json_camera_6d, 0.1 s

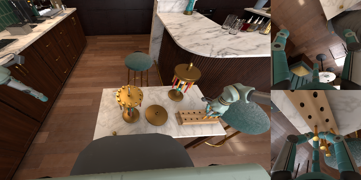R 505 163 690, 0 64 77, 84 -41 34, 14, tips 0 -14 146, 13 8 146, -13 8 145. L -417 34 363, 0 65 76, 100 -4 4, 142, tips 0 82 147, 71 -41 147, -71 -41 147. Base. Camera 760, 0 -65 -76
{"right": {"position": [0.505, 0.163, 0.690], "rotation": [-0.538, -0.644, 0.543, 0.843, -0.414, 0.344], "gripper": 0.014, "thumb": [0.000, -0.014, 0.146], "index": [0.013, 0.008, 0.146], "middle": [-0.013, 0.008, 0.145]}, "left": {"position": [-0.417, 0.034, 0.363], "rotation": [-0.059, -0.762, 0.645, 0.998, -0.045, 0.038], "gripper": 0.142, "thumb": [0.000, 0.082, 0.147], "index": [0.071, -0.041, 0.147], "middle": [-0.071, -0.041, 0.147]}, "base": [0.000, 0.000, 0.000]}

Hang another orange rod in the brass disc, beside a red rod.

{"right": {"position": [0.505, 0.161, 0.689], "rotation": [-0.538, -0.644, 0.543, 0.843, -0.414, 0.344], "gripper": 0.000, "thumb": [0.000, -0.003, 0.140], "index": [-0.002, -0.001, 0.136], "middle": [0.001, -0.001, 0.137]}, "left": {"position": [-0.417, 0.034, 0.363], "rotation": [-0.059, -0.762, 0.645, 0.998, -0.046, 0.037], "gripper": 0.142, "thumb": [0.000, 0.082, 0.147], "index": [0.071, -0.041, 0.147], "middle": [-0.071, -0.041, 0.147]}, "base": [0.000, 0.000, 0.000]}
